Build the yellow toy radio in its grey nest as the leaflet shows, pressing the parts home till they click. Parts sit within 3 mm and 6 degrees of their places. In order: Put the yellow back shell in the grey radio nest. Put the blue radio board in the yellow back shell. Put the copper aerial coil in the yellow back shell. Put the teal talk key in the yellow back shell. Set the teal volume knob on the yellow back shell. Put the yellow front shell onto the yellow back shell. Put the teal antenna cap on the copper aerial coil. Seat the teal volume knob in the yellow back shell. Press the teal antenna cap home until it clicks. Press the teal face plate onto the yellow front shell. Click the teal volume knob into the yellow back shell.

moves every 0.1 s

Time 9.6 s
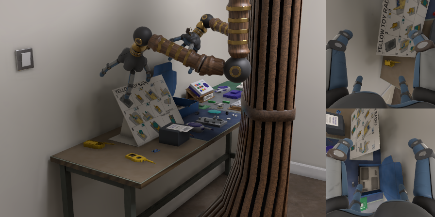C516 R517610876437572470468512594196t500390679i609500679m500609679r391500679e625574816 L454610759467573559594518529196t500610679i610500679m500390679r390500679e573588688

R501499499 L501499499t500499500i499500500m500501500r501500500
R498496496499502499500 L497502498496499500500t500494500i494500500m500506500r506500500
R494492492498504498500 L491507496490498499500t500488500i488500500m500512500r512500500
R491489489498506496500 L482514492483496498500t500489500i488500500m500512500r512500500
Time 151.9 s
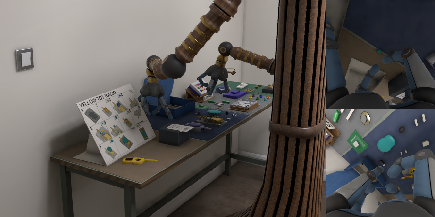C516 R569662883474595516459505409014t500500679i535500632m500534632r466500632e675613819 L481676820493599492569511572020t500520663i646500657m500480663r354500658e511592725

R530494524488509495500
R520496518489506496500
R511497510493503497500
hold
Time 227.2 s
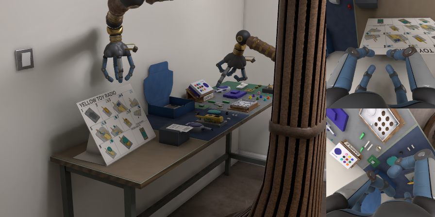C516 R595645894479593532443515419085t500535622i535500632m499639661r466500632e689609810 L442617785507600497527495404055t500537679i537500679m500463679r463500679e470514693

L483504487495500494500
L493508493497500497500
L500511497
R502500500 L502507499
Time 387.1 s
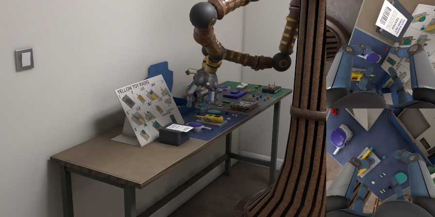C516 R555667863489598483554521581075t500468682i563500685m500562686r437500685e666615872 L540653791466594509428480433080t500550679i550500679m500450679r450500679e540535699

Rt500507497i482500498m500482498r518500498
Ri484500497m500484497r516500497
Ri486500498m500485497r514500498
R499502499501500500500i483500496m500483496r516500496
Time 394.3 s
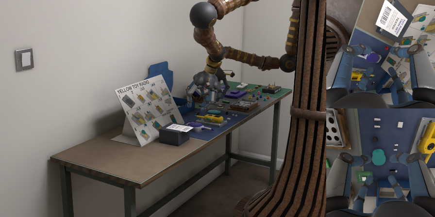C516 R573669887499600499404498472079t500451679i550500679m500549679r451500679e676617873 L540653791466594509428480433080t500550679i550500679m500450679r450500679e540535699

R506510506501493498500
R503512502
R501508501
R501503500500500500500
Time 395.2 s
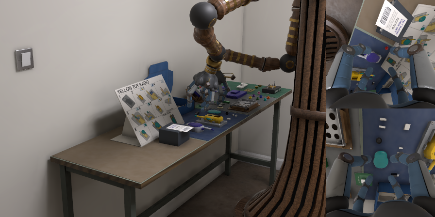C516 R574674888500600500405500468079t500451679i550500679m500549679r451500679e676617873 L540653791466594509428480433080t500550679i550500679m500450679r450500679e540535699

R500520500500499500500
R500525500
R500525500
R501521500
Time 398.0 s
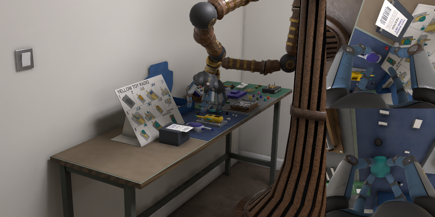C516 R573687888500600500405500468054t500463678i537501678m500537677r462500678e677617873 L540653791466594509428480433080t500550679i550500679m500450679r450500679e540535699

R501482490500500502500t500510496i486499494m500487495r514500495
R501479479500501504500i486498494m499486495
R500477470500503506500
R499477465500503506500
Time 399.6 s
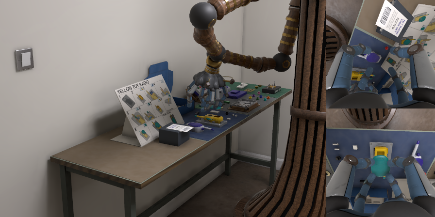C516 R566668839500600501403500478052t500463678i536504678m502535677r465498677e665615869 L540653791466594509428480433080t500550679i550500679m500450679r450500679e540535699

hold
R501499500
hold
hold
R500507501500501501500
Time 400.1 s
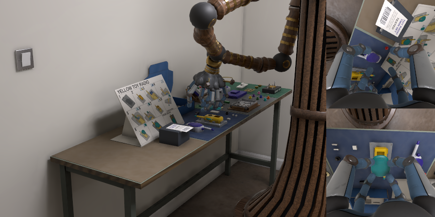C516 R566668839500600500403500478052t500463678i536504678m502535677r465498677e665615869 L540653791466594509428480433080t500550679i550500679m500450679r450500679e540535699

R499515501499503501500
R499519501
R500518501500502501500
R501514501500501501500
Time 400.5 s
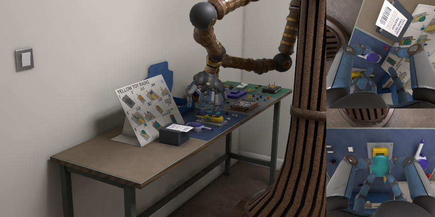C516 R565676839499600500402499481052t500463678i536504678m502535677r465498677e666615869 L540653791466594509428480433080t500550679i550500679m500450679r450500679e540535699

R501509500
hold
hold
hold
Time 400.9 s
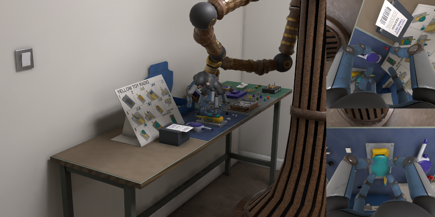C516 R565679839499600500402499481052t500463678i536504678m502535677r465498677e666615869 L540653791466594509428480433080t500550679i550500679m500450679r450500679e540535699

Rt500509496i488496495m498490495r510502495
Rt500503498i496496498m498497498r502502498
Rt500496500i505496500m498506501r494502501
Rt500494501i508496501m498509502r492502502
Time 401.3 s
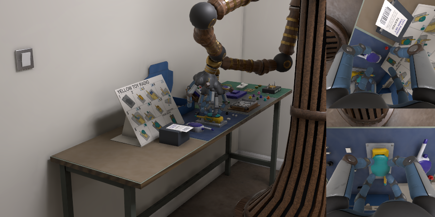C516 R565679839499600499402499481057t500461678i538502677m500537677r462500677e666615869 L540653791466594509428480433080t500550679i550500679m500450679r450500679e540535699

Rt500494501i508496502m499509502r491501502
Ri505499501m500505501r495500501
Rt500499500i501500500
hold
R501498500
R501495500
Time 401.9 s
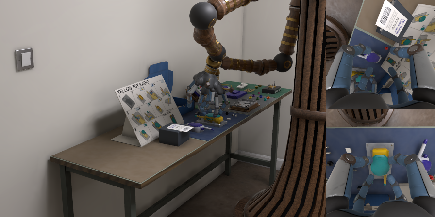C516 R565678839499600499402499481068t500456679i544500678m500544679r456500679e666615869 L540653791466594509428480433080t500550679i550500679m500450679r450500679e540535699

R502493500500499500500
R504494499500498499500
R504496499501497499500
hold
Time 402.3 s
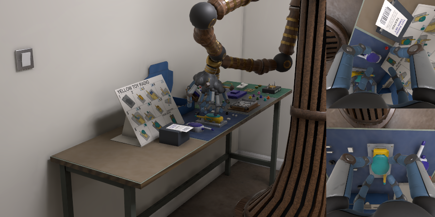C516 R566676839500600500402500478068t500456679i544500678m500544679r456500679e666615869 L540653791466594509428480433080t500550679i550500679m500450679r450500679e540535699

R501499500500500500500
hold
hold
Rt500505500i495500500m500495500r505500500
Rt500511500i490500500m500489500r511500500
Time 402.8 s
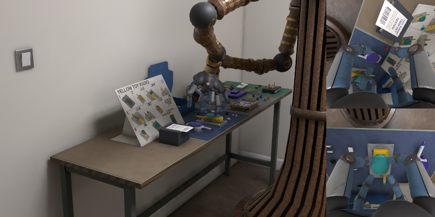C516 R566676839500600500402500478066t500457679i543500678m500543679r457500679e666615869 L540653791466594509428480433080t500550679i550500679m500450679r450500679e540535699

Rt500512500i489500500m500488500r512500500
Rt500512500i489500500m500488500r512500500
Rt500504500i492500500
Rt500508496i487500495m500487494r513500494
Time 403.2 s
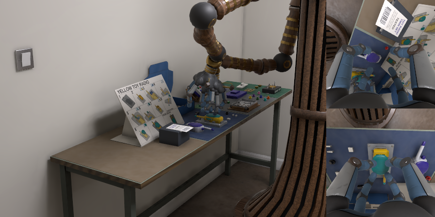C516 R566676839500600500402500478039t500471679i530500679m500529679r470500679e666615869 L540653791466594509428480433080t500550679i550500679m500450679r450500679e540535699

Rt500502500i499500500m500498500r502500500
Rt500501500i499500500m500499500r502500500
Rt500511495i483500492m500483492r517500492
Rt500500501i501500501m500501501r500500501
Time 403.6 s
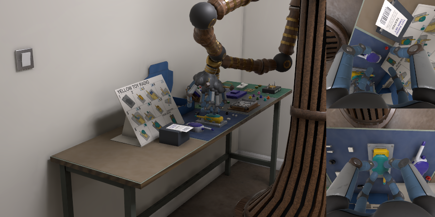C516 R566676839500600500402500478025t500477677i522500676m500521676r479500676e666615869 L540653791466594509428480433080t500550679i550500679m500450679r450500679e540535699

Rt500502500i497500499m500497499r503500499
Rt500511495i486500492m500486492r515500492
Rt500501500i500500501m500500501r500500501
Rt500505497i492500496m500492496r508500496
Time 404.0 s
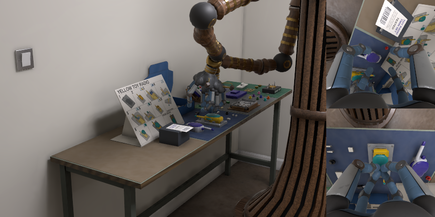C516 R566676839500600500402500478008t500485674i513500672m500512672r489500672e666615869 L540653791466594509428480433080t500550679i550500679m500450679r450500679e540535699

Rt500491505i512500507m500513507r487500507
Rm500511505
Rt500493504r489500505
hold
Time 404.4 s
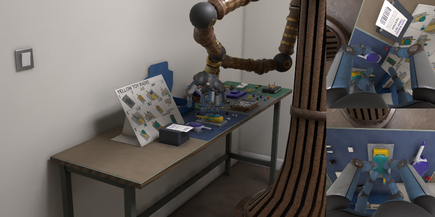C516 R566676839500600500402500478028t500476679i523500678m500523678r477500679e666615869 L540653791466594509428480433080t500550679i550500679m500450679r450500679e540535699

hold
hold
R501501500
R501503501
R502505501
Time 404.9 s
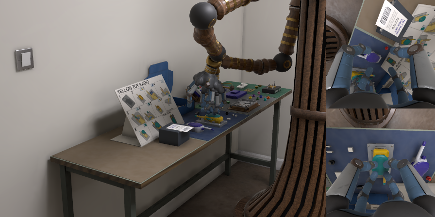C516 R566677839500600500402500478030t500475679i524500679m500525678r476500679e666615869 L540653791466594509428480433080t500550679i550500679m500450679r450500679e540535699

R502506501
R502506500
R502508500i501500500
R502510500
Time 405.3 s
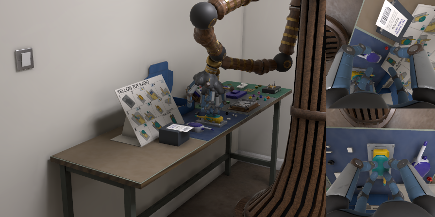C516 R566678839500600500402500478029t500476679i524500678m500525678r476500678e666615869 L540653791466594509428480433080t500550679i550500679m500450679r450500679e540535699

R502512500m500500501
R502513500r499500501
Rt500499501i501501501
hold
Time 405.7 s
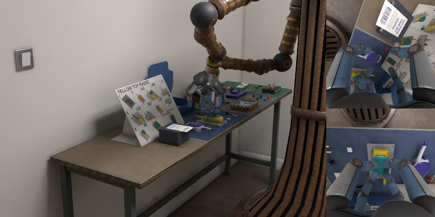C516 R566678839500600500402500478029t500475678i524499678m500524678r476500678e665615869 L540653791466594509428480433080t500550679i550500679m500450679r450500679e540535699

Rm500501501
hold
R502511500
R502508500i502501501m500502501
R502505500i502502502m500502502
R502501500
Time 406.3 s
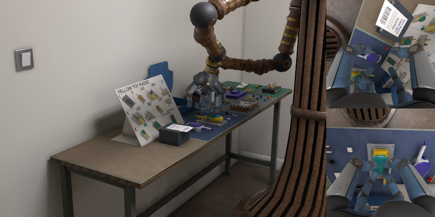C516 R566678839501600500402501478029t500475679i524499678m500524678r476499679e665615869 L540653791466594509428480433080t500550679i550500679m500450679r450500679e540535699

R502496500r498501501
R501490501m500503501
R500485503500498501500i500500499m500501500r500501500
R498482508500494502500i499499499m500499499r501500500
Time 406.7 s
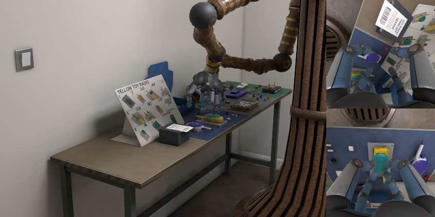C516 R565674839500600500403500477032t500475679i526501680m500526680r474500679e665615869 L540653791466594509428480433080t500550679i550500679m500450679r450500679e540535699

R495482515499487504500t500501500
R491484523499479506500
R490488526501474506500
R493493523502472504500
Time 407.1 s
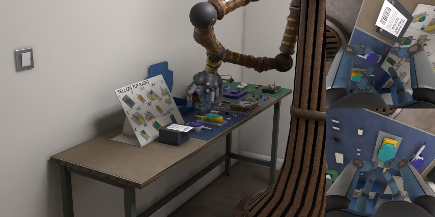C516 R561667848492600499414493450030t500476679i525500679m500525679r475500679e667615870 L540653791466594509428480433080t500550679i550500679m500450679r450500679e540535699

R493500520503471501500
R491508521503472498500
R488515526503473496500
R486520533502475495500
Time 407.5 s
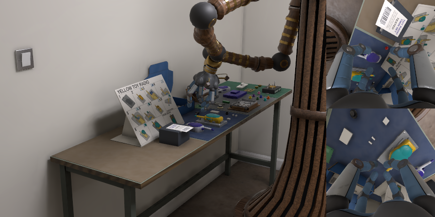C516 R557670858495600499442497418030t500476679i525500679m500525679r475500679e663614872 L540653791466594509428480433080t500550679i550500679m500450679r450500679e540535699

R487521531501479496500
R491519524501486498500
R496516513501492499500
R500513505
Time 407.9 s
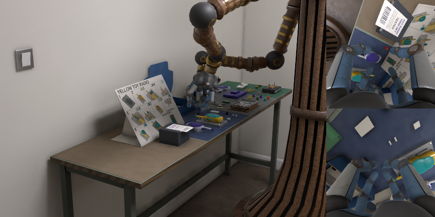C516 R553679869501600500463500407030t500476679i525500679m500525679r475500679e657613876 L540653792466594509428480433080t500550679i550500679m500450679r450500679e540535699

R502509501
R501504500500500501500
hold
hold
hold
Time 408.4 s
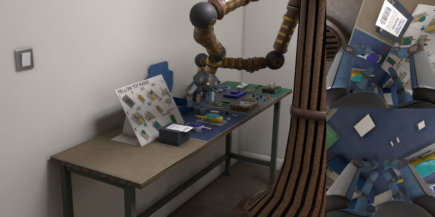C516 R552682869500600500464500407030t500476679i525500679m500525679r475500679e657613876 L540653791466594509428480433080t500550679i550500679m500450679r450500679e540535699

R502505500
R502510500
R502511499
R501509500
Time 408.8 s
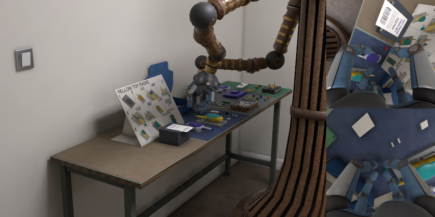C516 R553686869500600500463500407030t500476679i525500679m500525679r475500679e657613875 L540653791466594509428480433080t500550679i550500679m500450679r450500679e540535699

R501506500
R501504500
hold
hold
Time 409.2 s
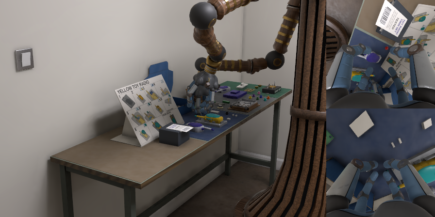C516 R553688869500600500463500407029t500476679i525500679m500524679r475500679e657613875 L540653791466594509428480433080t500550679i550500679m500450679r450500679e540535699

hold
R501500500
R501501500
hold
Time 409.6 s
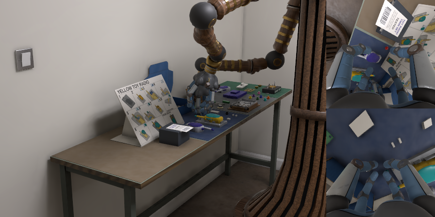C516 R553688869500600500463500407029t500476679i525500679m500524678r475500679e657613875 L540653791466594509428480433080t500550679i550500679m500450679r450500679e540535699

hold
R501500499m500502501
R500500498
R500500497
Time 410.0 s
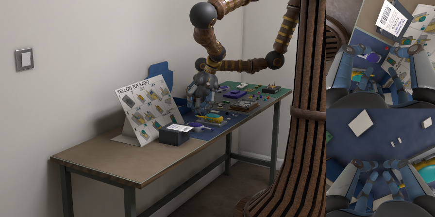C516 R552688868500600500463500407028t500476679i525500679m500523678r475500679e657613875 L540653791466594509428480433080t500550679i550500679m500450679r450500679e540535699

R500500497m500503501
R500500497
R500499497
R500497498m500499500
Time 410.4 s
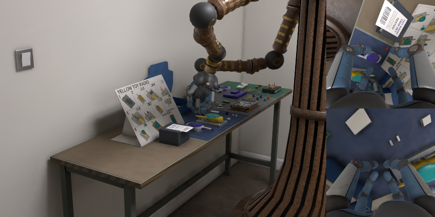C516 R552688867500600500464500407031t500476679i525500679m500526679r475500679e656613875 L540653791466594509428480433080t500550679i550500679m500450679r450500679e540535699

R501493500m500499500
R501486501
R501482501
R501487500
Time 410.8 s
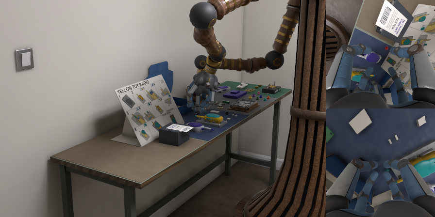C516 R552683867500600500463500407030t500476679i525500679m500525679r475500679e656613875 L540653791466594509428480433080t500550679i550500679m500450679r450500679e540535699

R501495500
hold
hold
R500501499500494500500
